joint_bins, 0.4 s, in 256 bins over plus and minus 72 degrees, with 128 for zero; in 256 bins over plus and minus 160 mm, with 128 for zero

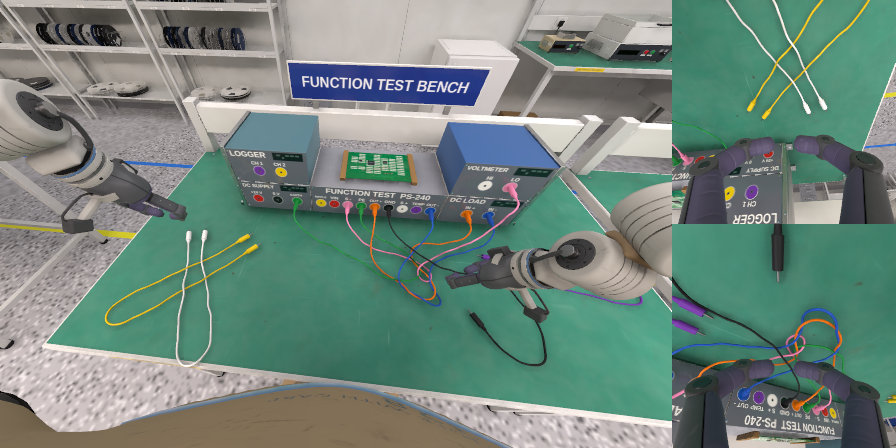R joints 105 54 -116 138 -55 -26 47, 361 -235 933, 39 23 -89, -50 87 0, 19, tips 0 -18 130, 0 18 131. L joints 143 62 -129 128 -73 9 56, 369 374 1042, 29 -3 -96, 10 99 0, 19, tips 0 18 130, 0 -17 130. Torso joints 518. Base. Camera 100 11 1383, 64 6 -77, 10 -99 0

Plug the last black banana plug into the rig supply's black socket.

128 127 128 128 128 128 128 39 128 128 128 128 128 128 128 128 128 127 128 128 127 38 128 128 128 128 128 128 128 87 94 128
